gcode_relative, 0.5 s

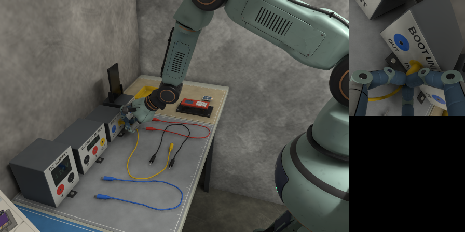R 634 -160 42, 71 -3 -71, 31 -88 35, 2, tips 0 -8 133, 6 4 130, -9 7 133. Base. Camera 210 597 625, 25 -80 -54, -95 -30 0

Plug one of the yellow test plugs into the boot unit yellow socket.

G91 G1 X-17.0 Y2.4 Z9.2 A0.4 B0.5 C0.3 S16.4
M100 (thumb) 0.0 -17.3 4.4
M100 (index) 12.8 7.5 4.7
M100 (middle) -16.1 9.8 5.8
M100 (base) 0.3 0.0 0.0
